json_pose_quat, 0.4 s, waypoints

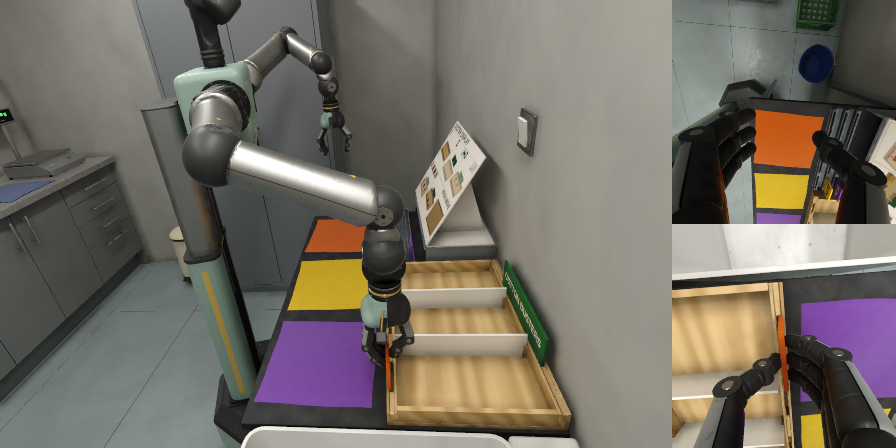R 343 -664 107, -1 1 -100, -96 26 2, 1, tips 0 -10 144, 23 9 147, 0 9 147, -23 9 147. L 401 233 272, 0 0 -100, 96 -27 0, 65, tips 0 42 145, 23 -40 147, 0 -40 147, -23 -40 147. Base. Camera 216 -1206 682, 9 89 -45, 98 -16 -11
{"right": {"position": [0.343, -0.664, 0.107], "rotation": [0.002, 0.607, -0.795, -0.010], "gripper": 0.001, "thumb": [0.000, -0.010, 0.144], "index": [0.023, 0.009, 0.147], "middle": [0.000, 0.009, 0.147], "ring": [-0.023, 0.009, 0.147]}, "left": {"position": [0.401, 0.233, 0.272], "rotation": [0.000, -0.796, -0.606, -0.003], "gripper": 0.065, "thumb": [0.000, 0.042, 0.145], "index": [0.023, -0.040, 0.147], "middle": [0.000, -0.040, 0.147], "ring": [-0.023, -0.040, 0.147]}, "base": [0.000, 0.000, 0.000]}

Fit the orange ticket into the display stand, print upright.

{"right": {"position": [0.346, -0.662, 0.107], "rotation": [0.006, 0.605, -0.796, -0.016], "gripper": 0.000, "thumb": [0.000, 0.003, 0.139], "index": [0.023, 0.000, 0.143], "middle": [0.000, -0.001, 0.143], "ring": [-0.023, -0.001, 0.142]}, "left": {"rotation": [-0.001, -0.796, -0.606, -0.003], "gripper": 0.064}}
